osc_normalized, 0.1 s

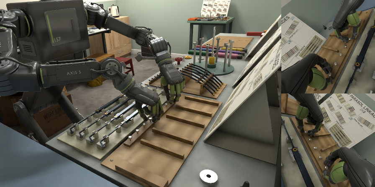R 588 -87 25, 4 3 -100, 86 50 5, 14, tips 15 32 124, 24 61 125, 7 61 126, -10 40 66, -21 39 59. L 587 75 26, 4 -3 -100, -87 50 -5, 14, tips 15 -32 124, 24 -62 126, 6 -61 125, -10 -40 66, -21 -39 59. Base. Camera 934 -618 420, -52 74 -43, 83 56 -6

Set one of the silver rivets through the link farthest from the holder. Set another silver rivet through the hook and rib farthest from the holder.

[0.000, 0.000, 0.000, 0.000, 0.000, 0.000, 0.70, 0.000, 0.000, 0.000, 0.000, 0.000, 0.000, 0.000, 0.000, 0.000, 0.000, 0.000, 0.000, 0.000, 0.000, 0.000, 0.000, 0.000, 0.000, 0.000, 0.000, 0.000, 0.71, 0.000, 0.000, 0.000, 0.000, 0.000, 0.000, 0.000, 0.000, 0.000, 0.000, 0.000, 0.000, 0.000, 0.000, 0.000, 0.000, 0.000, 0.000]
